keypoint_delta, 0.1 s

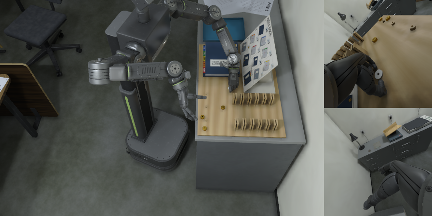R 70 1108 751, 83 53 -19, -44 41 -80, 81, tips 13 -10 103, 18 89 104, 3 90 105, -11 90 102, -24 88 86. L 303 1613 1235, 0 100 0, 8 0 100, 21, tips 13 -16 90, 14 -63 92, 5 -36 62, -8 -33 55, -18 -33 50. Base. Camera 1624, -7 82 57, 100 8 0

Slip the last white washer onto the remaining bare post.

R500500500500500500500500500 L499501500500499494501499504t501495500i501505500m500499500r500499499l500500499 B500500500
